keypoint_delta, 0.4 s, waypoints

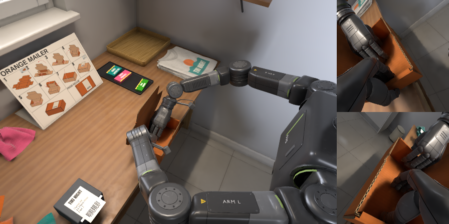R 47 838 649, -8 100 3, -43 -1 -91, 62, tips 15 8 125, 21 85 126, 4 86 125, -12 86 122, -26 84 111. L -8 817 515, -12 99 -10, -36 -14 -92, 7, tips 15 -35 124, 21 -56 125, 4 -57 125, -12 -60 121, -27 -55 109. Base. Camera 856, 8 73 68, 99 -10 0

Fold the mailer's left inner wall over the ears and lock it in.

R502509501497499497502500505t499501500i500499500m500500500r499500500l499505498 L500502500502500504497499491t501495499i500501500m500503499r500500500l500501500 B500500500
